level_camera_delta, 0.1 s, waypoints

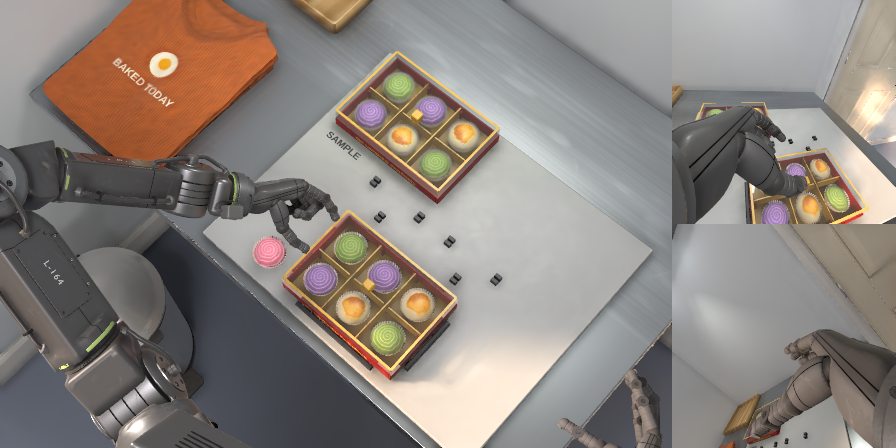R 246 1198 283, -55 3 84, 83 -5 55, 81, tips 13 -10 103, 18 89 104, 3 90 105, -11 90 102, -24 88 86. L -97 1328 566, 57 65 -50, -66 0 -75, 33, tips 13 -8 104, 12 -71 105, 5 -37 62, -9 -34 55, -18 -33 50. Camera 2333, -5 92 40, 100 5 0

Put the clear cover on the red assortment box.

done
